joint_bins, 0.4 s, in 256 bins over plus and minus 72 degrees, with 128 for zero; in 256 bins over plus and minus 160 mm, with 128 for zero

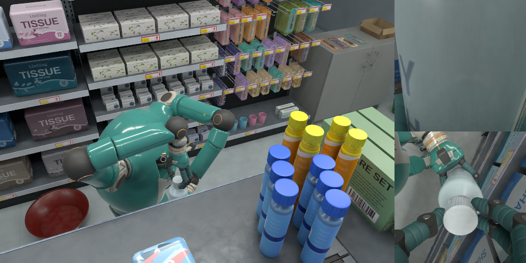R joints -3 142 52 114 -34 91 -108, 280 -199 1214, 0 -3 -100, 95 -30 1, 27, tips 0 -24 145, 12 20 146, -12 22 146. L joints 122 10 -124 118 -44 -71 -116, 288 -247 1027, 18 -98 3, -98 -18 3, 12, tips 0 18 142, 12 -10 143, -12 -12 143. Torso joints 474. Camera 641 -889 2078, -30 71 -64, 92 39 1

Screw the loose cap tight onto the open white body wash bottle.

129 129 126 128 129 128 209 25 128 128 128 128 128 128 128 128 128 128 128 128 128 128 128 128 0 128 128 128 128 128 128 128 128 128 128
